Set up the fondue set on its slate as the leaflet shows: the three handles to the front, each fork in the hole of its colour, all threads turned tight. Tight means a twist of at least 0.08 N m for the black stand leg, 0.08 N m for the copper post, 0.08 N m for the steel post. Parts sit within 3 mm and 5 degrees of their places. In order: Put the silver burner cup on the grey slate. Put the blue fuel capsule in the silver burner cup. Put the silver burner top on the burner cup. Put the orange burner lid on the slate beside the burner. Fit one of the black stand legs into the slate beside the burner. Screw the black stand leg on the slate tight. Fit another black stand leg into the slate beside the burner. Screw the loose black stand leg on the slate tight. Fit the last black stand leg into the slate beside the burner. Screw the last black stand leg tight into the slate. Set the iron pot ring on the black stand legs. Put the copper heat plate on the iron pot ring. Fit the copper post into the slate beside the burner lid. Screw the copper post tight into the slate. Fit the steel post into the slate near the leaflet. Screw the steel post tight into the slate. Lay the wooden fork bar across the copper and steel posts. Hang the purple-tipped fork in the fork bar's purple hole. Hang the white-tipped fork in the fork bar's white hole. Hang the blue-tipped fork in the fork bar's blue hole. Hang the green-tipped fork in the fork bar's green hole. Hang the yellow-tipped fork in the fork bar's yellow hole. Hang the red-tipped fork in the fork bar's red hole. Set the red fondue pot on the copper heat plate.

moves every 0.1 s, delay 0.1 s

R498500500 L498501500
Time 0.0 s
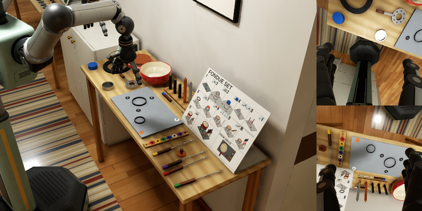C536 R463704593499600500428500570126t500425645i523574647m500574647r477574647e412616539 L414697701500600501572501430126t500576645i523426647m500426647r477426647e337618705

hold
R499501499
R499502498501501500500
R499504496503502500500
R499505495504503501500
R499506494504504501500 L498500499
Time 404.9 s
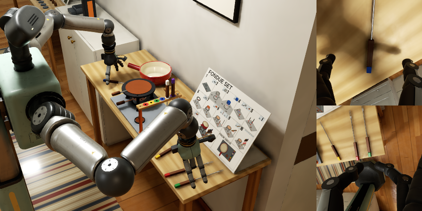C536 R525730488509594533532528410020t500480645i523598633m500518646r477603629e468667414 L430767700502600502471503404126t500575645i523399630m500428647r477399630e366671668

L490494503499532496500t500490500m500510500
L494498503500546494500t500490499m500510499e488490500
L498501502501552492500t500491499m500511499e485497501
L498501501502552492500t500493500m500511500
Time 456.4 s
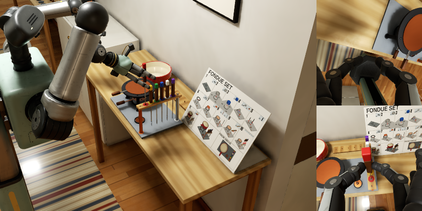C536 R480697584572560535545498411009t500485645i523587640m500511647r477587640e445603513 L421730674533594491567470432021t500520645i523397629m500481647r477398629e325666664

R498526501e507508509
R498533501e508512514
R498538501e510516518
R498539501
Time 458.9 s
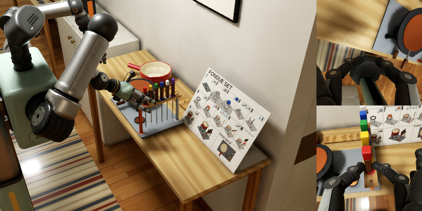C536 R479727584572559536545499411013t500482645i523587640m500513647r477587640e449621535 L421730674533594491567470432021t500520645i523397629m500481647r477398629e325666664

R487489495t500498500i500512492r500512492e507493487
R486485494i500510492r500510492
R488482496t500501500
R492472498i500504497r500503497e496475473
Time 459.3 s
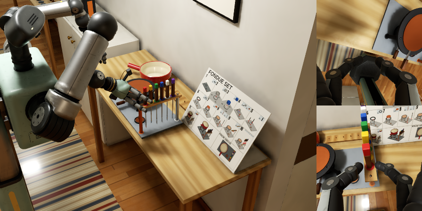C536 R476722582572559536545499411022t500479645i523598633m500519647r477599632e448619533 L421730674533594491567470432021t500520645i523397629m500481647r477398629e325666664

R498461501r500503498e498469462
R503456504e505473456
R507458506r500504496
R510468509
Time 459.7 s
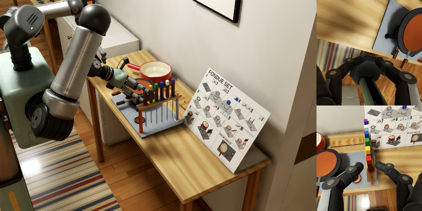C536 R475707582572559536545499411021t500480645i523602630m500519647r477600632e446608522 L421730674533594491567470432021t500520645i523397629m500481647r477398629e325666664

R510480511i500500499
R506490508r500501499
R501497504i500501499
hold
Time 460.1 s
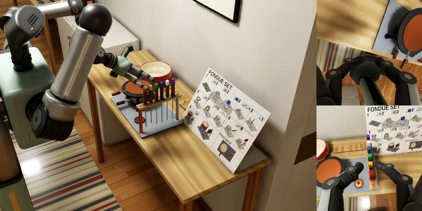C536 R479697585572559536545499411021t500480645i523601630m500519647r477602629e448605515 L421730674533594491567470432021t500520645i523397629m500481647r477398629e325666664

hold
hold
hold
hold
R499501500
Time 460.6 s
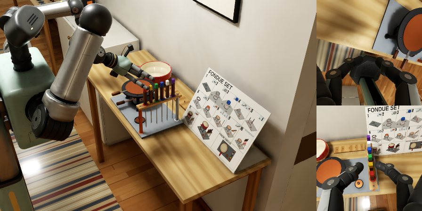C536 R479697585572559536545499411021t500480645i523603629m500519647r477602629e447605515 L421730674533594491567470432021t500520645i523397629m500481647r477398629e325666664

hold
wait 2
Rt500497501i500498501m500502500r500499501
Rt500484505i500492507m500516504r500492507
Rt500468505i500482513m500531504r500482513
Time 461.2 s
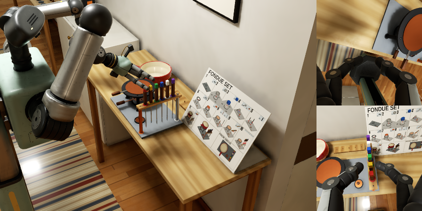C536 R479697585572559536545499411022t500480645i523602629m500519647r477602629e448605515 L421730674533594491567470432021t500520645i523397629m500481647r477398629e325666664

Rt500454501i500476515m500543502r500476515
Rt500459497i500478512m500536498r500479512
R498501501t500471495m500526495r500486506
Rt500483496m500515496r500493503
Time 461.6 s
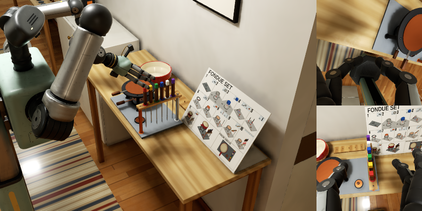C536 R479697585572559536545499411100t500441650i523580644m500559651r477581644e448605515 L421730674533594491567470432021t500520645i523397629m500481647r477398629e325666664

Rt500490496m500509497
hold
Rt500498498 Lt500503501i500501501m500497501r500501501
Rt500499499 Lt500516505i500508506m500484504r500508506
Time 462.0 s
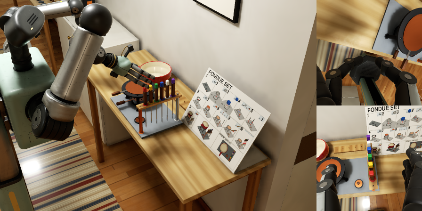C536 R479697585572559536545499411126t500425646i523575646m500573647r477574646e448605515 L421730674533594491567470432021t500520645i523397629m500481647r477398629e325666664

Lt500536505i500514511m500464504r500518513
Lt500546501i500520513m500458501r500524515
Lt500541497i500520511m500461496r500521512
Li500515508m500474495r500514507
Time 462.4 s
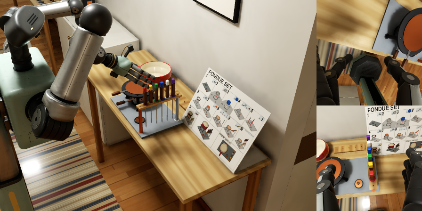C536 R479697585572559536545499411126t500425645i523575646m500574647r477574647e448605515 L421730674533594491567470432077t500547651i523409639m500452652r477412640e325666664

Lt500516495i500510504
Lt500509497i500505502
hold
Lt500503499 B501502500
